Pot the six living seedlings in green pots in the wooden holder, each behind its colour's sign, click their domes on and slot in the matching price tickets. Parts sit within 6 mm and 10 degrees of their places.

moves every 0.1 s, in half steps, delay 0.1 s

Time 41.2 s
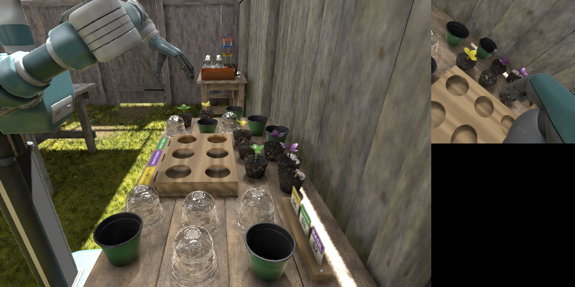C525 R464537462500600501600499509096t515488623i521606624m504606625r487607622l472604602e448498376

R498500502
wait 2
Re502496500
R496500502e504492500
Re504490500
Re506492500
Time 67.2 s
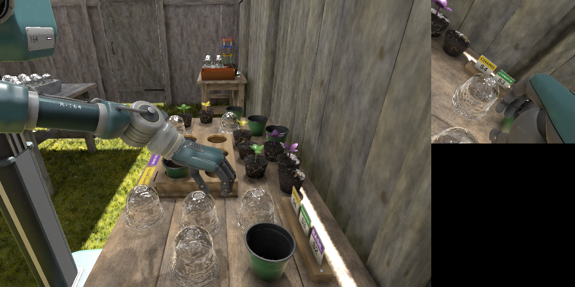C525 R501584363522598501597478504024t515527624i521566626m504567625r487567622l472569610e404509316

R561508411
R554514423500496498500
R539522444
R522520465
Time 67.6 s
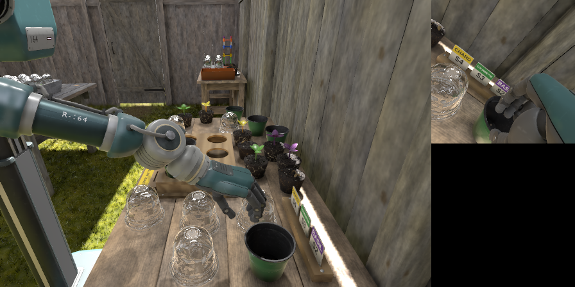C525 R513586344522597502597478508024t515527624i521566626m504567625r487567622l472569610e409506317

R507512488500500500500
hold
hold
hold
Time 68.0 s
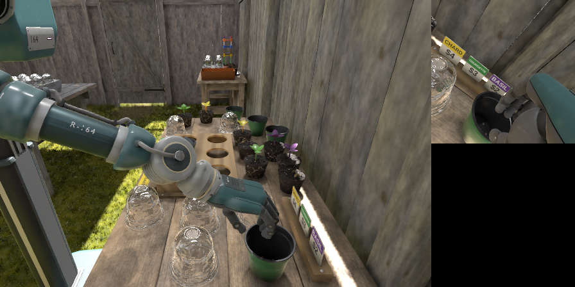C525 R517589340522597502597477508024t515527624i521566626m504567625r487567622l472569610e412505319

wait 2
R494500502
hold
R494498502
hold
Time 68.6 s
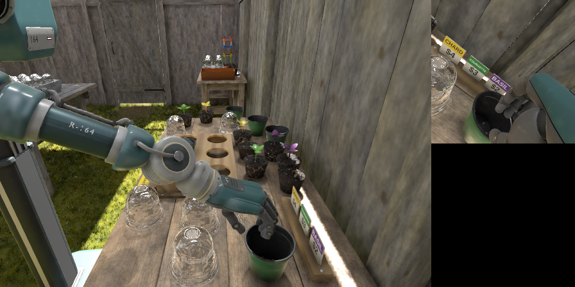C525 R517589340522597502597478508024t515527624i521566626m504567625r487567622l472569610e412506319

R496498504
hold
R492510504
R488530503
R486544503t500505500i500493499m500496500r500495500l500494500
R492546502
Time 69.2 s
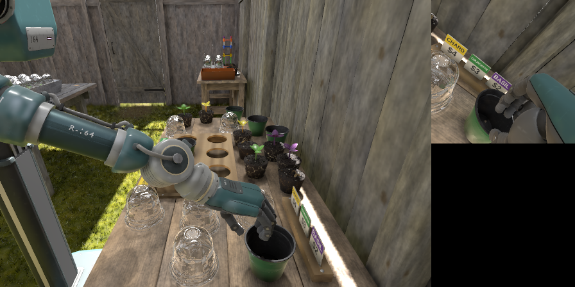C525 R516591340522597502597478508024t515527624i521566626m504567625r487567622l472569610e412507319

R496534502i500494500m500496500r500494500l500494500
R498518502t500504500i500496500m500496500r500494500l500494500
Ri500496500m500496500r500494500l500494500
Rt500504500i500495500m500496500r500494500l500494500
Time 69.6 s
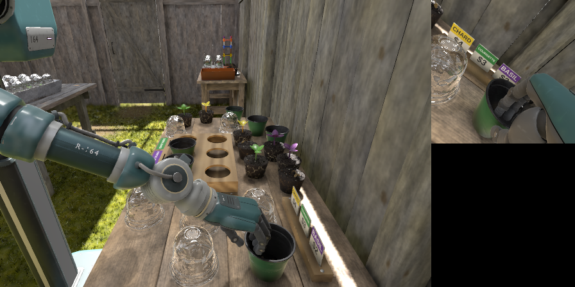C525 R515599340522597502597478508012t515533624i521558625m504561625r487560622l472561610e412512322

Rt500504500i500495500m500495500r500494500l500494500
Rt500504500i500495500m500496500r500495500
Rt500499500i500499500m500495500
Rm500495500r500499499
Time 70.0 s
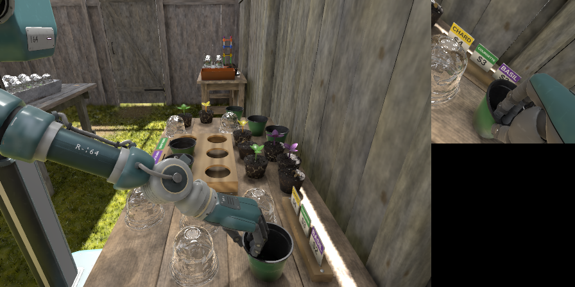C525 R515598340522597502597478508004t515535625i521554626m504556625r487553622l472554610e412512322

Rt500504499i500497499m500501500r500498499l501497500
R496492504t500509498i499495499m500501500
R496462506500498500500t501513496i499493498m500500499
R494426508t501514496i499492497l500498499
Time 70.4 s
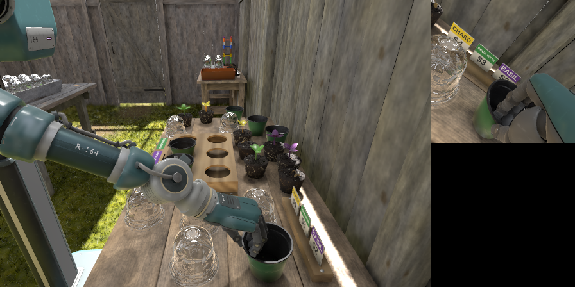C525 R515598340522597502597478508003t515536625i521553626m504554625r487552622l472551610e412512321

R491398519500494500500i500491497m500498499r501497499e488428467
R482392537500490500500e488428469
R477398561500484500500
R470418582500478500500t500512496
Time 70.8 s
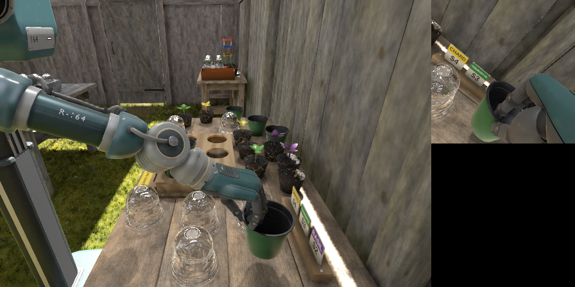C525 R514581343523597503597477512000t516537624i522553626m504552624r487552622l472549609e410500315

R465442600500472500500
R464464610500470500500
R462484616500468500500
R460498616500468500500
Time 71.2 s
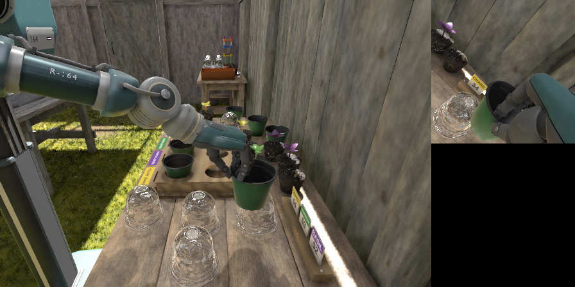C525 R508568361522597506593477528000t516537625i522552626m504552624r487552622l472549609e408495313

R460510616500468500500
R460516618500468500500e533512522
R460522616500468500500
R462524614502468500500
